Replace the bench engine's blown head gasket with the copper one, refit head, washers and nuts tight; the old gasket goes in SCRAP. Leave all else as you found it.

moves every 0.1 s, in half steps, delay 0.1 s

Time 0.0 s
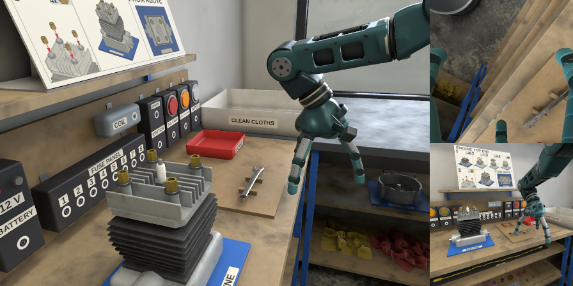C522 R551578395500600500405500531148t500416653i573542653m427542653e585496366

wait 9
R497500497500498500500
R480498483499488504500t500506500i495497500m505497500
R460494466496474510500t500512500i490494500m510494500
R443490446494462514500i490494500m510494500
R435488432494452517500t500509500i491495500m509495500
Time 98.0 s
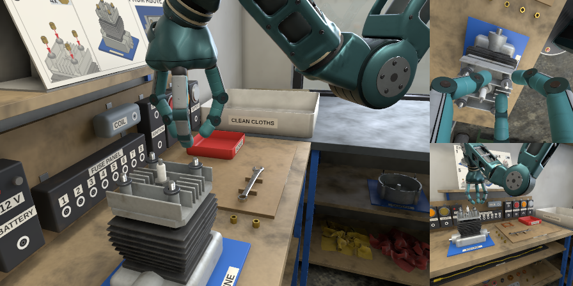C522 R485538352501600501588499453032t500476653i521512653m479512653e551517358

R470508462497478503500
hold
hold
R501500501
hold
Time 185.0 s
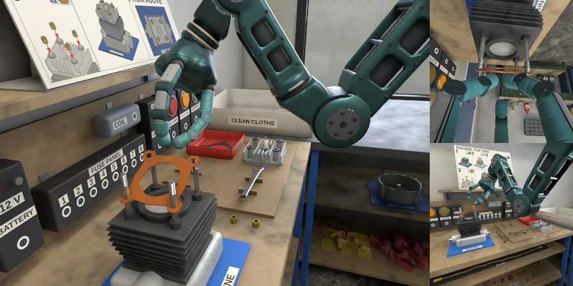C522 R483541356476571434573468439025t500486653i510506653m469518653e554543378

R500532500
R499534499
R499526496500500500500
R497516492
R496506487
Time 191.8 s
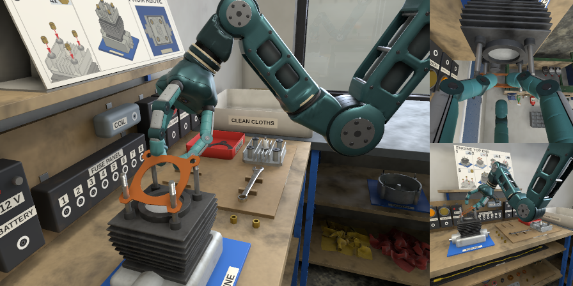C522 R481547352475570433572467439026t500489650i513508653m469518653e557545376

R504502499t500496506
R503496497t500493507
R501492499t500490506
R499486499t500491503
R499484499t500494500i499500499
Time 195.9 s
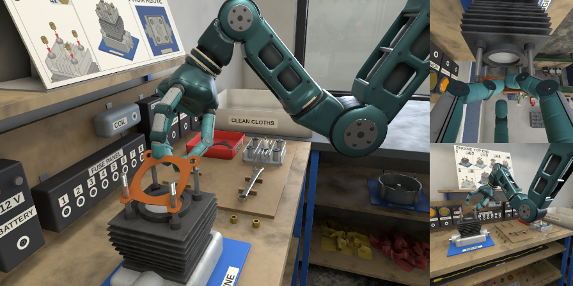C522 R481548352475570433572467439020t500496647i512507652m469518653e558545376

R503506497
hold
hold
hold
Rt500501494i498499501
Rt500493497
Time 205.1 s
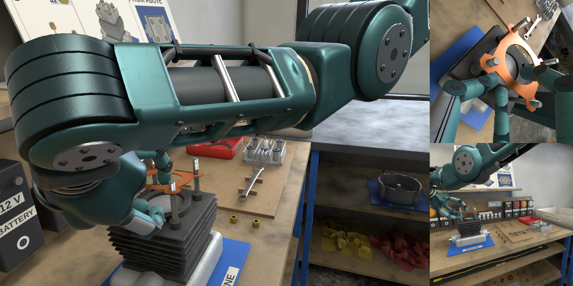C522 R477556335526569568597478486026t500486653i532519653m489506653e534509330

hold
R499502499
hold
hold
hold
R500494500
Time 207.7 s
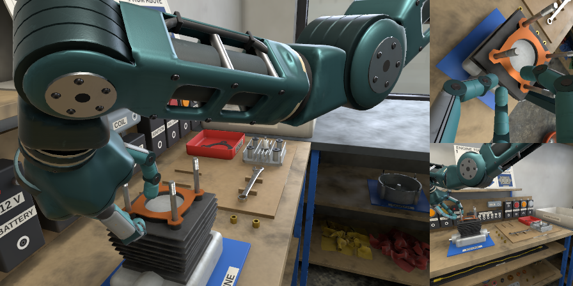C522 R472556330519584551598484491026t500486653i532519653m490506652e534512333

R500490500e500490500
R500476500e500476500
R500460500e500462500
R501450501e500456500
R501446501e499454499
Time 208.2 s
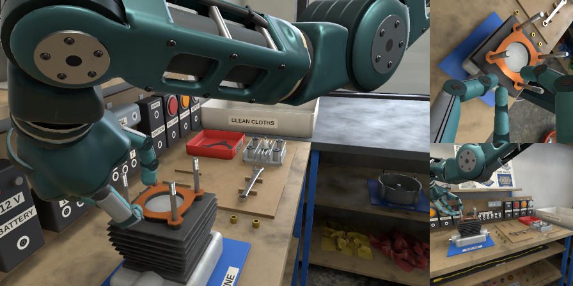C522 R472548330519584551598484491026t500486653i532519653m490506652e534505333

R501452501e499456499
R500456500e499456499
R500458500e500456500
R500460500e500456500
R500468500e500458500
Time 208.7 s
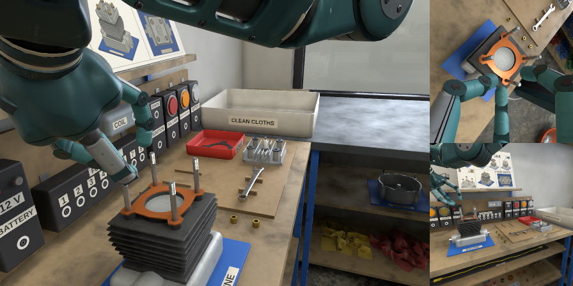C522 R472536330519584551598484491026t500486653i532519653m490506652e534493333

R500484500e500474500
hold
hold
R500498500
hold
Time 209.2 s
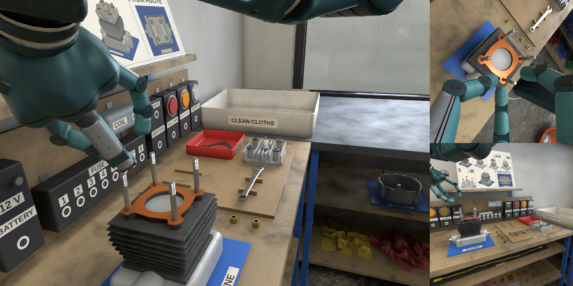C522 R472534330519584551598484491026t500486653i532519653m490506652e534490333

Rt500495500i494496500m495503500
R507502521497508500500t500490500i489494500m489506500
R514508551496520501500
R523514582492530503500
R531516605489538506500
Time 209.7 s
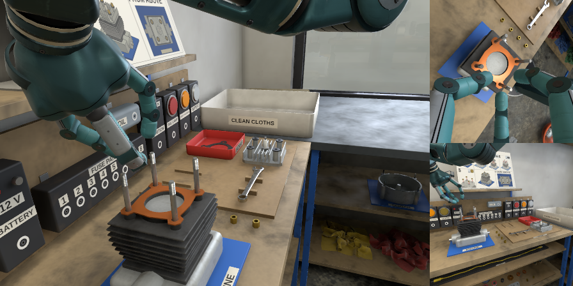C522 R475535339524586545596484479032t500477653i522513653m480511652e535496340

R536518617489544509500
R537518616490546507500
R539518614492544509500
R538520612493544510500
R544522609494544509500
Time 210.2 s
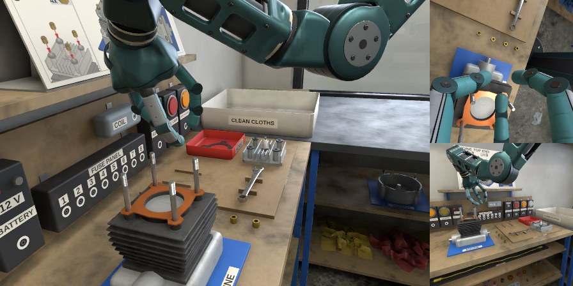C522 R486541369530592524581489443032t500476653i521512653m479512652e542511359

R550524609494544509500
R554528607494544511500
R555530606494544511500
R555530603497542511500
R557530602499544513500
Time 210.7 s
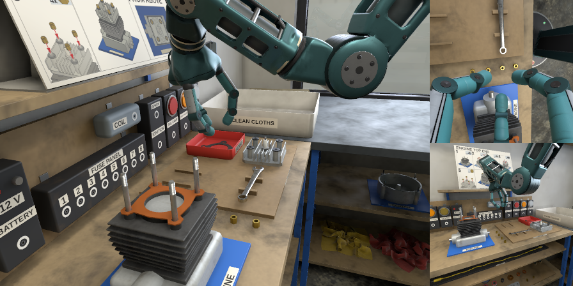C522 R501548398526596507552492415032t500476653i521512653m479512652e554521375

R555530600499544513500
R554532602500544511500
R553532603501542513500
R553532603503542514500
R553532603504544513500
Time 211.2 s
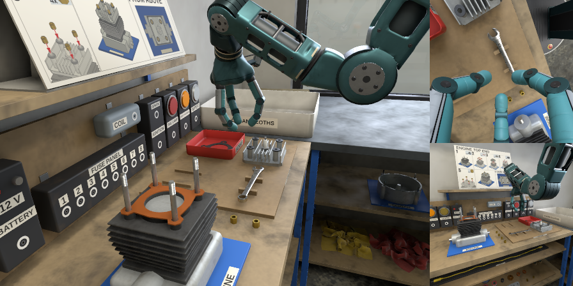C522 R515557425514599497514495401032t500476653i521512653m479512652e566525386

R555532600506544511500
R557530599506542511500
R558532597507542513500
R551528585507538510500
R538520564507528507500
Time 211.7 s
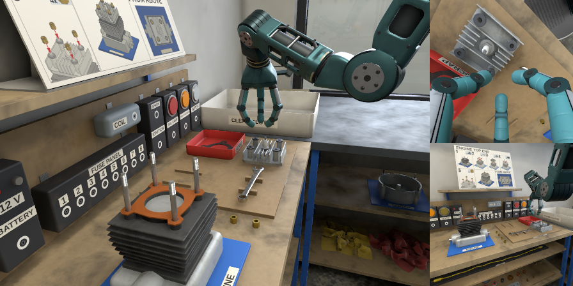C522 R531566451502600498475498403032t500476653i521512653m479512652e573526394

R521510538504516504500
hold
R500500500
R500500497501500499500
hold
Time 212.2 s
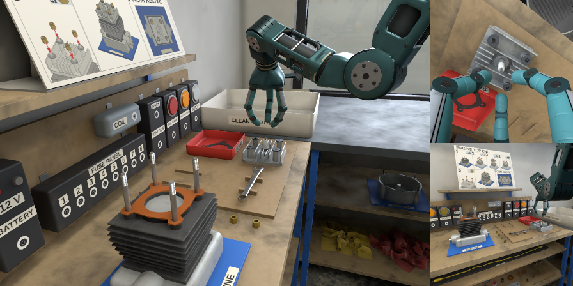C522 R533567456500600500468500405032t500476653i521512653m479512652e574526395

R500500500t500499500
R504504504500512500500t500498500i501501500m498501500
R513510507500528500500
R523518511500546500500
R530524515500562500500
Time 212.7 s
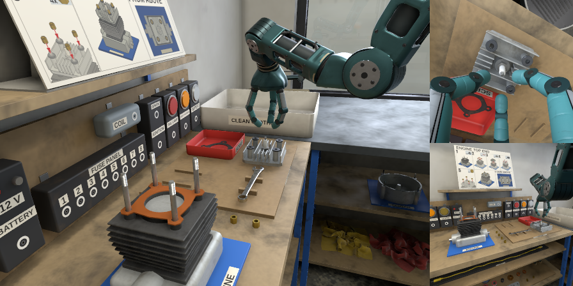C522 R536569457500600500450500414035t500474653i522513653m477513652e573525397

R534528520500570500500
R535530518500570500500
R530528515501558499500
R520530508501540499500
R509530506500520500500
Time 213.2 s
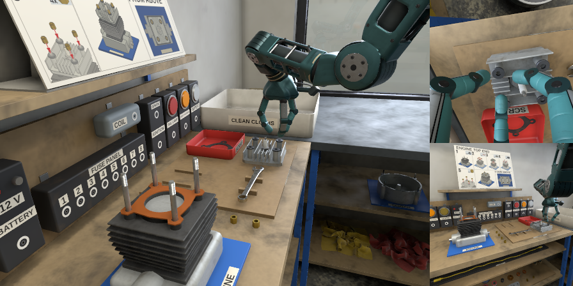C522 R544577461500600500412500453036t500474653i522513653m477513652e571523403

R501528501
R500524500500502500500
R500518500
R500512500
hold
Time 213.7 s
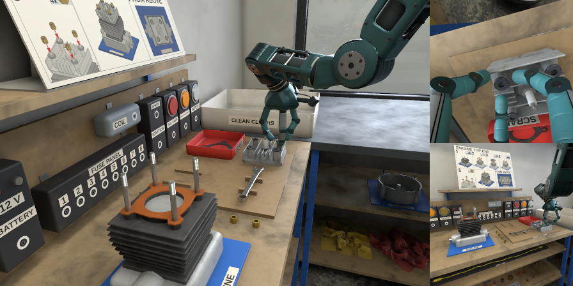C522 R545583461500600500410500456036t500474653i522513653m477513652e571522403

hold
Rt500502500i499499500m501500500
Rt500506500i495497500m504498500
hold
Rt500506500i495497500m504498500
Rt500501499i495497500m504498500
Rm504498500
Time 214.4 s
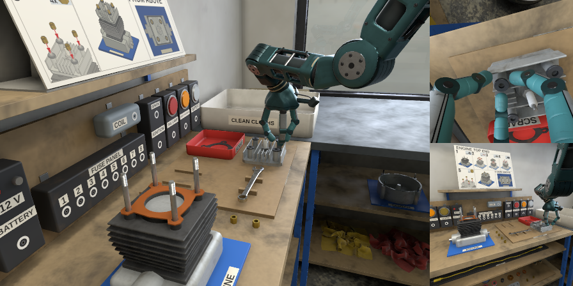C522 R545583462500600500410500456026t500478654i517510653m481511652e571523403

Rt500504498i498499499m501499499
Rt500508498i495497497m505497498
Rt500501500i499500500m501500500
Rt500499500m499500500
Rt500501499i496498498m503498498
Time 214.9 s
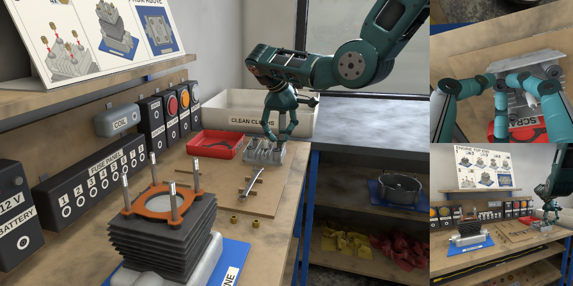C522 R545583461500600500410500456020t500481652i514508652m484509652e571523403

Rt500506498i492495496m507496497
Rm508496497
hold
Rt500505498
hold
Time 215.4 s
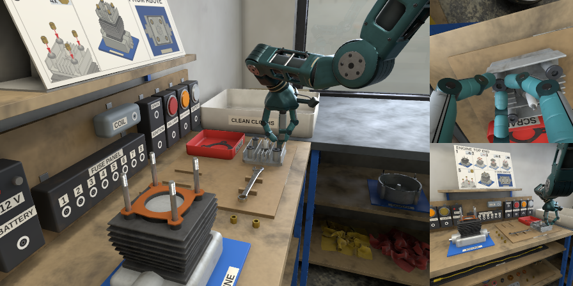C522 R545583461500600500410500456016t500482652i512507651m486508651e571523403

hold
R500500497
R500500494
hold
hold
hold
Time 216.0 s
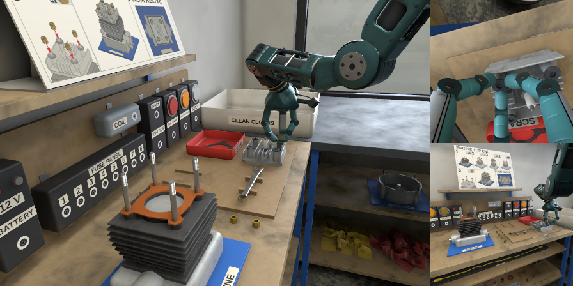C522 R545583461500600500410500456016t500482652i512507651m486508651e571523403

hold
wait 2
R499500499
hold
Rt500506497i495497498m506496497
hold
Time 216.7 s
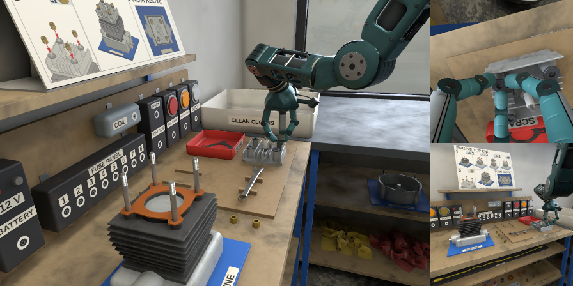C522 R544583461500600500410500456016t500482652i512507652m486508651e571523403

hold
Rt500502499i497498498m503498498
R500498500500498500500t500499500i500500499m501500500
Rt500499500i501500500m499500500
R500500500t500498500i501501500m499501500
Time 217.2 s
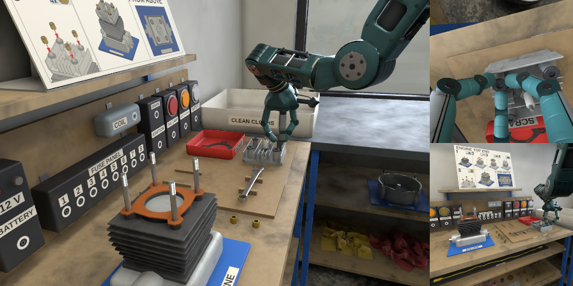C522 R544583461500600500410500455019t500481652i513508652m485509652e571523403

Rt500498500i502501500m498501500
R500498500t500497500i503501500m497502500
R500488500t500494500i508505500m494503500
R499476499
R499468493500496500500i506504501m496502501
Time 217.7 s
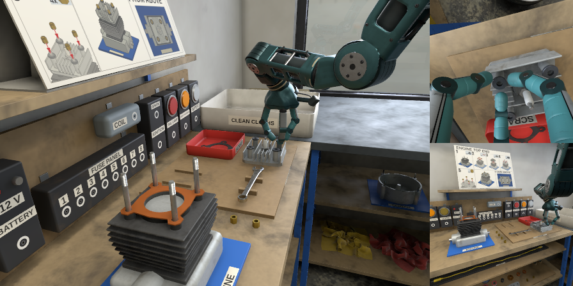C522 R544580460500600500411500455032t500475652i520512652m479512652e571523402

R496466484500486500500
R486478458500462500500t500499501m498501501
R476494431500438500500
R479508428500436500500
R483514443500448500500
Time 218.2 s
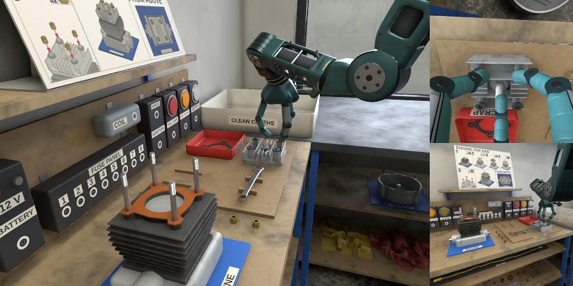C522 R540577447500600500437500422036t500473653i522513652m477513653e577528391

R490522470500470500500
R497530492
R500528500
R499520501
R500510500
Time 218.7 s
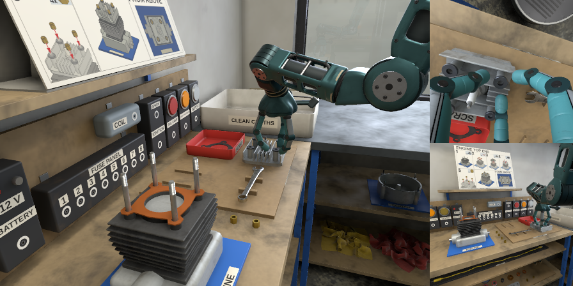C522 R539583444500600500444500417036t500473653i522513653m477513653e579529387

hold
hold
R500500500
Rt500504500i498499500m503498500
Rt500506500i496497500m505497500
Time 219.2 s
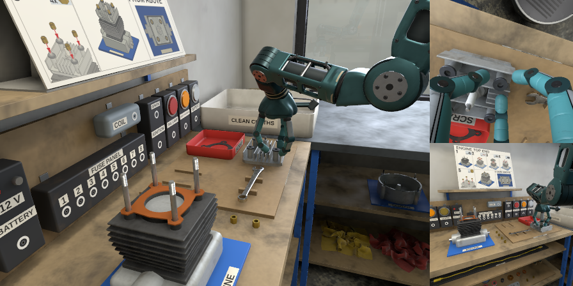C522 R539583444500600500444500417034t500475653i522512653m478513653e579529387

Rt500506500
Rt500506500i495497500m505497500
Rt500505500i495497500m505497500
Rt500504498i496498498m505497498
Rt500501500i498499500m502499500
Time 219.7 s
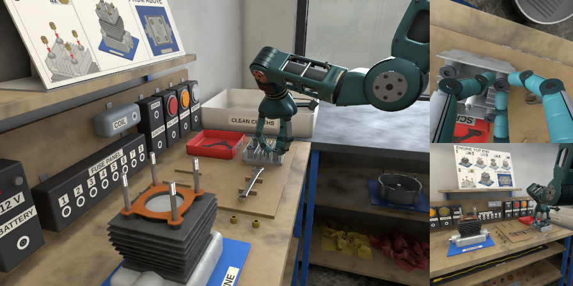C522 R539583444500600500444500417019t500483653i515509652m485509653e579529387

hold
Rm501499500
Rt500504498i495497497m506497497
Rt500505497i494496496m507496496
Rt500504498i495497497m506497497
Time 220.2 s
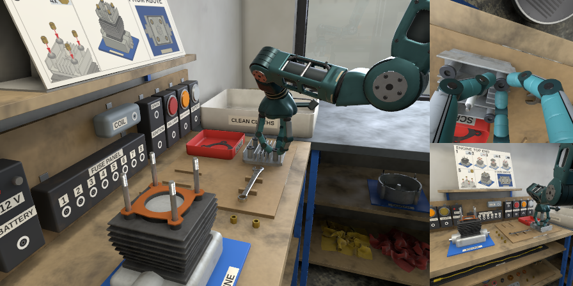C522 R539583444500600500444500417017t500483652i514508652m486508652e579529387

Rt500501499i498499499m502499498
Rt500496500i503502500m497502500
R500500500500498500500t500493501i506504501m494504501
Rt500493501i507504501m494504501
Ri505503501
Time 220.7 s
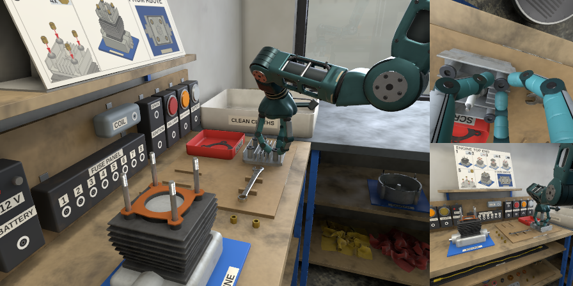C522 R539583444500600500445500417028t500478652i519511652m481511653e580529387

R500498500t500498500
R500490500
R500480500500502500500
R499470501
R496462507500498500500
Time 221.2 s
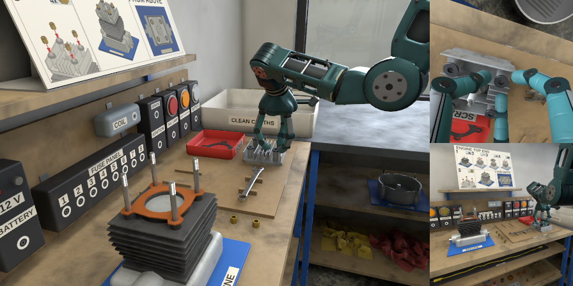C522 R539579444500600500444500417033t500476652i521512653m479512653e579529388

R486452528500482500500
R475450551499466499500
R473458552499464499500
R480470542500472500500
R489484523
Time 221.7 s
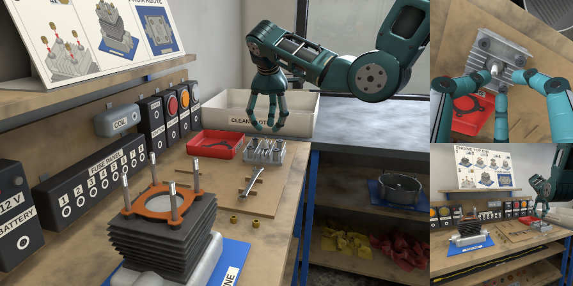C522 R534568455500600499466500406033t500476652i521512653m479512653e574526394

R496492507501496501500
hold
R501500499
hold
hold
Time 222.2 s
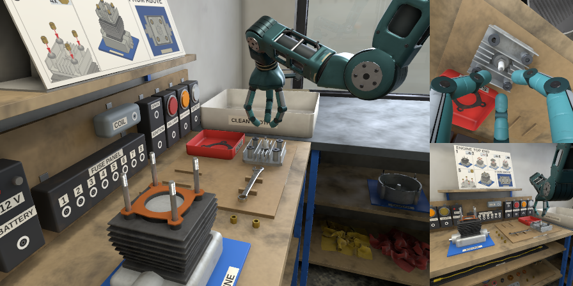C522 R533567456500600500467500405033t500476652i521512653m479512653e574526395

R500502500
hold
hold
hold
R500514500
R500528500
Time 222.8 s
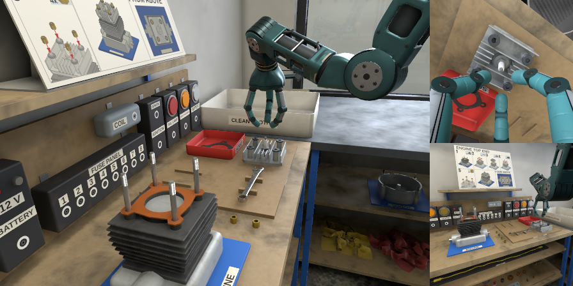C522 R533569456500600500467500405033t500476652i521512653m479512653e574526395

R500540500
R499546499
R499546499
R500540500
R500530500
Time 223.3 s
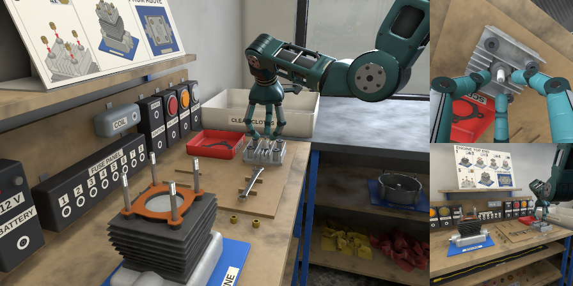C522 R533579456500600500467500405033t500476652i521512653m479512653e575527394

R500522500
R500512500
hold
hold
hold
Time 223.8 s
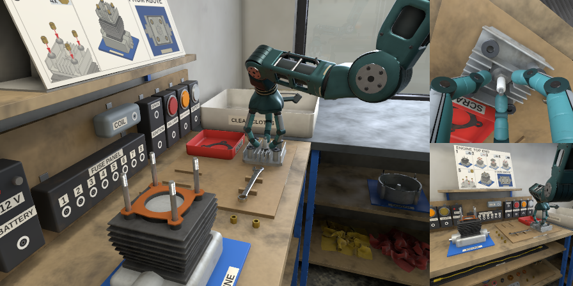C522 R533583456500600500467500405033t500476652i521512653m479512653e575527393

hold
hold
R500498500
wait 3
Rt500505500i495497500m505497500
hold
Rt500505500m505497500
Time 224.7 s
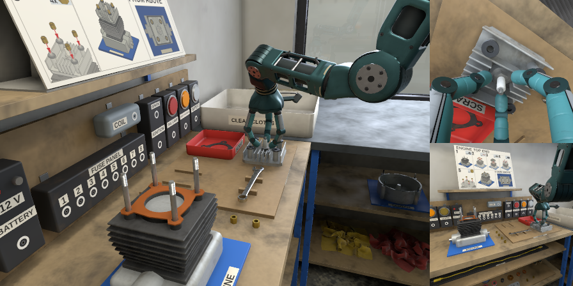C522 R533583456500600500467500405026t500479653i518511653m482511653e575527393

Rt500505500i495497500m505497500
Rt500505500i495497500m505497500
Rt500505500i495497500m505497500
Rt500505500i495497500m505497500
Rt500505500i495497500m505497500
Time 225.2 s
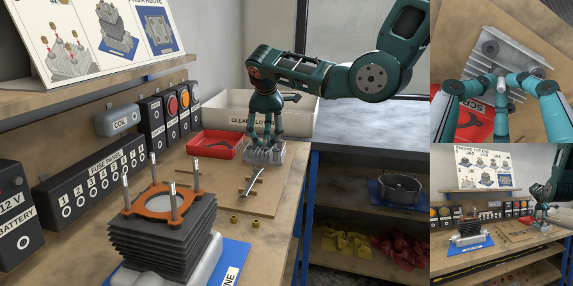C522 R533583456500600500467500405011t500486653i512507653m488507653e575527393

Rt500501500i495497500m506497500
Rt500506497i492496495m508495495
Rt500516490i479488485m521488484
Rt500526483i469482473m531482472
Rt500527482i468481471m533481470
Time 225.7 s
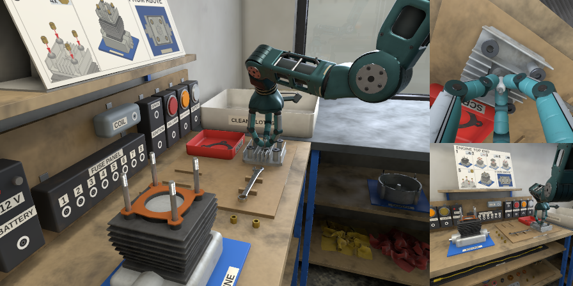C522 R533583456500600500467500405006t500488652i509505652m491505652e575527393

hold
hold
Rm532481472
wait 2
R500492500
R500484500
R500474500
R499466499
R489450492500494500500
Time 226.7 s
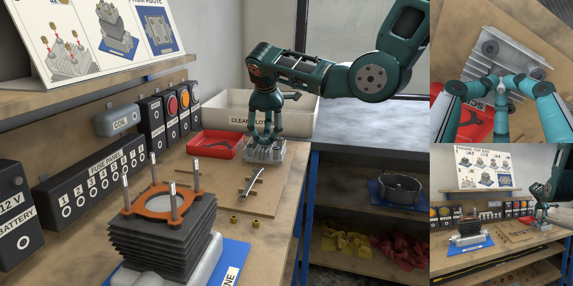C522 R533579456500600500467500405005t500489652i509505652m491505652e575527393

R470438479500482500500
R450438465500474500500
R438446452500472500500
R433452445500470500500
R433454442500468500500
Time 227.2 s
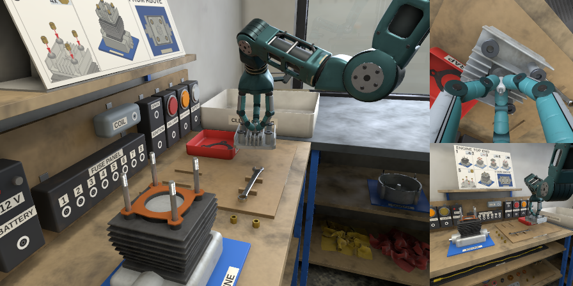C522 R520565446500600500489500401005t500489652i509505652m491505652e570526392

R436454439500470500500
R442454437499470501500
R445456434497470500500
R445456431500470500500
R447456431500470500500
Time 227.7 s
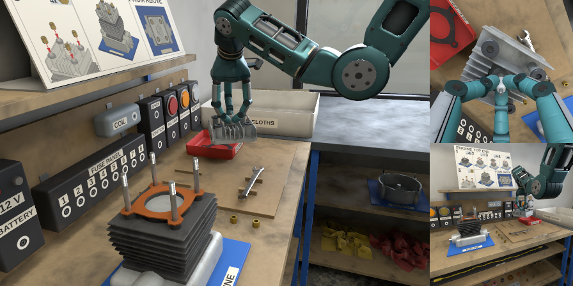C522 R504555430500600500515500401005t500489652i509505652m491505652e561523388

R450454428499470501500
R455454424499470501500
R459456422499468501500
R463456421500468500500
R464456419500470500500
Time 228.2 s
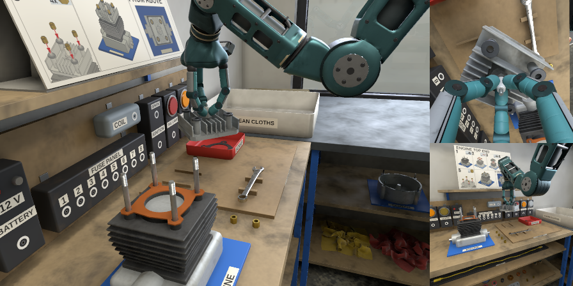C522 R491544410500600500543500410005t500489652i509505652m491505652e553520381

R467456419497470500500
R469456418497470500500
R474458415500470500500
R479460414500470500500
R481468411499470501500
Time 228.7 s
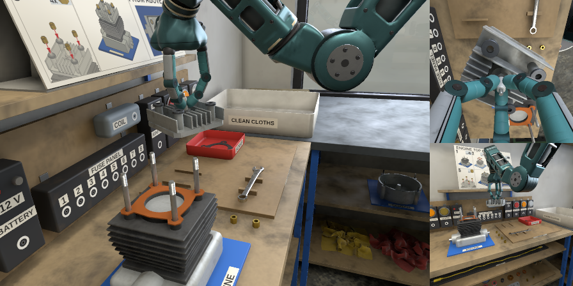C522 R482532385501600500569500428005t500489652i509505652m491505652e546515373

R486482407499470501500
R493492405500470500500
R497494404500470500500
R500494404499470501500
R501496405497470500500
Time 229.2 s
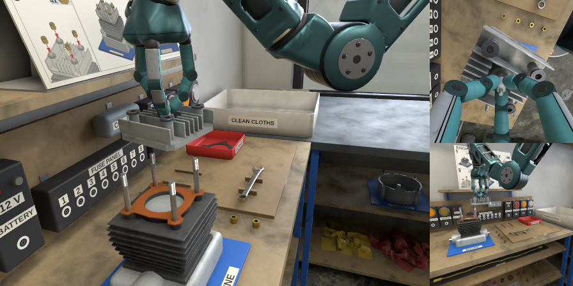C522 R479531362500600501585500448005t500489652i509505652m491505652e545514361

R504496417499472499500
R504498436500480500500
R504498459499488501500
R503496483499494501500
Ri469481472m532480471
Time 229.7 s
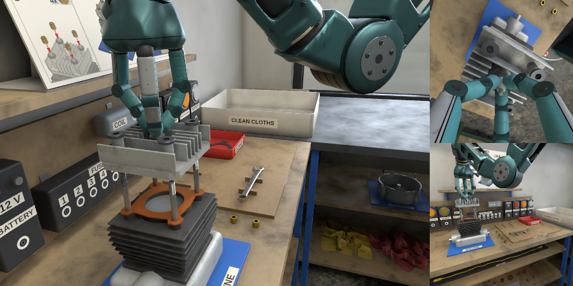C522 R479531344500600500594500465005t500489652i509505652m491505652e546513355

Ri469481472m532480471
Ri469481472m532480471
R501496501i469481472m531480472
Ri469481472m531480472
R501498501i469481472m531480472
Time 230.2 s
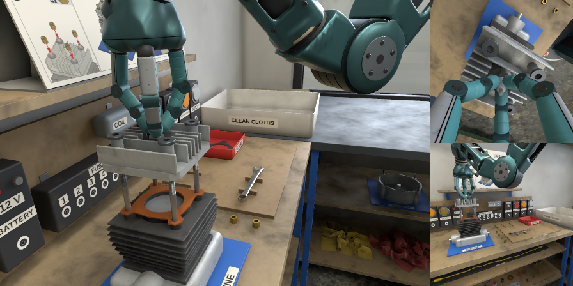C522 R479531345500600500594500465005t500489652i509505652m491505652e546513355

R503502500500498500500i469481472m531480472
R503506500i469481472m531480472
R503506500i469481472m531480472
R501506501i469481472m531480472
R501504501i469481472m531480472
